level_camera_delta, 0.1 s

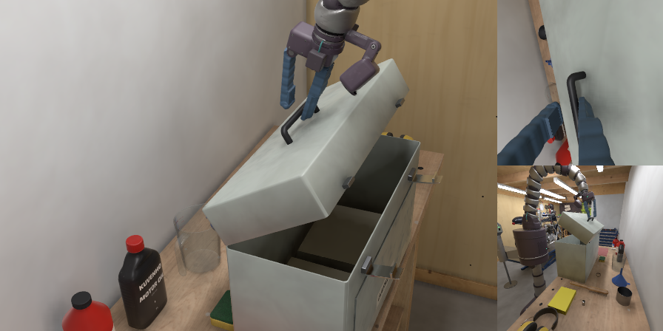R 88 585 1163, -23 95 22, 85 31 -44, 31. Camera 1061, -3 52 85, 100 5 0

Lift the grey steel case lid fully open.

R470499516495499496500
